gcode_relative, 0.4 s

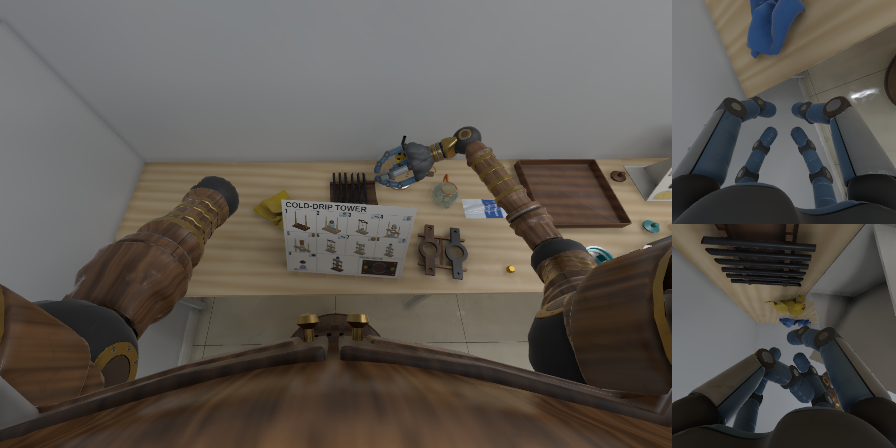R 666 -175 206, -3 84 -54, -75 34 57, 0, tips 0 34 120, 20 0 179, 0 34 179, -20 0 179. L 205 612 213, 37 31 -87, 33 -93 -19, 38, tips 0 29 179, 29 0 179, 0 -29 179, -29 0 179. Base. Camera 99 -2 951, 45 -1 -89, -2 -100 0

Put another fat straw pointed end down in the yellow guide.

T1 G91 G1 X-26.5 Y7.4 Z-56.9 A-16.7 B-15.2 C17.3 S0.0
T1 M100 (thumb) 0.0 0.1 1.0
T2 G91 G1 X0.1 Y0.3 Z-0.2
